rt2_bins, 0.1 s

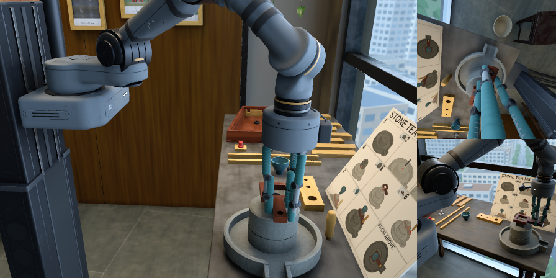R 581 -286 155, 0 0 -100, -50 -87 0, 38. Base. Camera 480 -914 545, -7 93 -37, 100 7 0

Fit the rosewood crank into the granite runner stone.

0 128 128 126 128 128 128 195 128 128 128
